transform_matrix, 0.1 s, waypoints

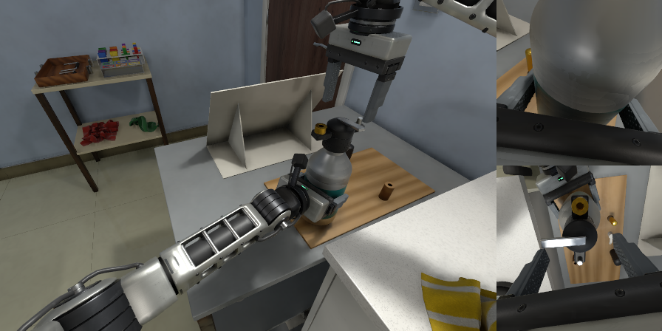R 467 -304 1116, 0 0 -100, 96 28 0, 85. L 470 -307 898, 42 -84 -34, -89 -45 0, 93. Base. Head -15 40. Camera 122 -22 1310, 74 -20 -64, -26 -97 0
right matrix: -0.281 0.960 0.004 0.467 0.960 0.281 0.003 -0.304 0.001 0.004 -1.000 1.116; gripper: 0.085
left matrix: 0.155 -0.892 0.425 0.470 -0.307 -0.452 -0.838 -0.307 0.939 0.000 -0.344 0.898; gripper: 0.093
base: 0.000 0.000 0.000
head: -0.263 0.698

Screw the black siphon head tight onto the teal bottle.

right matrix: -0.651 0.759 0.002 0.467 0.759 0.651 -0.001 -0.304 -0.002 0.001 -1.000 1.106
left matrix: 0.160 -0.891 0.426 0.470 -0.306 -0.455 -0.836 -0.307 0.938 0.004 -0.346 0.897; gripper: 0.083
head: -0.267 0.699
